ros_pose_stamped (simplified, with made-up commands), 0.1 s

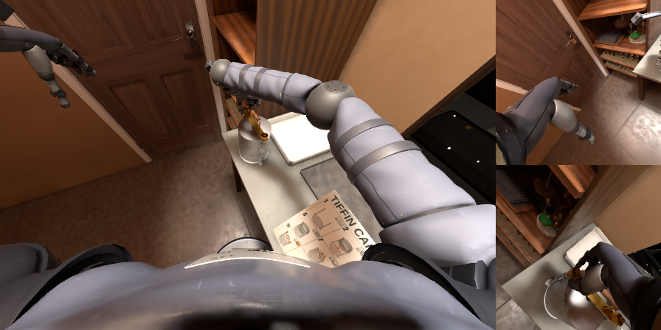R 667 1 1010, 0 0 -100, 66 -75 0, 15, tips 17 26 125, 15 67 126, 6 45 69, -10 42 62, -22 41 55. L 480 401 1242, 0 0 -100, -100 0 0, 96, tips 15 12 123, 21 -106 124, 4 -106 125, -13 -107 122, -28 -104 102. Base. Camera 117 0 1484, 51 0 -86, 0 -100 0
right_pose: {position: {x: 0.6669, y: 0.0014, z: 1.0105}, orientation: {x: -0.937, y: -0.350, z: -0.001, w: 0.002}}
right_gripper: {position: 0.0151}
right_thumb: {thumb_x: 0.0170, thumb_y: 0.0255, thumb_z: 0.1251}
right_index: {index_x: 0.0150, index_y: 0.0666, index_z: 0.1257}
right_middle: {middle_x: 0.0062, middle_y: 0.0446, middle_z: 0.0695}
right_ring: {ring_x: -0.0097, ring_y: 0.0423, ring_z: 0.0617}
right_little: {little_x: -0.0219, little_y: 0.0409, little_z: 0.0555}
left_pose: {position: {x: 0.4796, y: 0.4012, z: 1.2424}, orientation: {x: 0.707, y: -0.707, z: 0.000, w: 0.000}}
left_gripper: {position: 0.0960}
left_thumb: {thumb_x: 0.0151, thumb_y: 0.0120, thumb_z: 0.1231}
left_index: {index_x: 0.0211, index_y: -0.1057, index_z: 0.1242}
left_middle: {middle_x: 0.0040, middle_y: -0.1062, middle_z: 0.1253}
left_ring: {ring_x: -0.0125, ring_y: -0.1069, ring_z: 0.1215}
left_little: {little_x: -0.0281, little_y: -0.1044, little_z: 0.1022}
base: {forward: 0.0000, left: 0.0000, turn_left: 0.000}

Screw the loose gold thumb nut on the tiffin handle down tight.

right_pose: {position: {x: 0.6671, y: 0.0013, z: 1.0107}, orientation: {x: -0.937, y: -0.350, z: -0.001, w: 0.002}}
right_gripper: {position: 0.0163}
right_thumb: {thumb_x: 0.0060, thumb_y: 0.0255, thumb_z: 0.1251}
right_index: {index_x: 0.0250, index_y: 0.0666, index_z: 0.1257}
right_middle: {middle_x: 0.0062, middle_y: 0.0445, middle_z: 0.0686}
right_ring: {ring_x: -0.0097, ring_y: 0.0424, ring_z: 0.0619}
right_little: {little_x: -0.0217, little_y: 0.0409, little_z: 0.0555}
left_pose: {position: {x: 0.4797, y: 0.4010, z: 1.2424}, orientation: {x: 0.707, y: -0.707, z: 0.000, w: 0.000}}
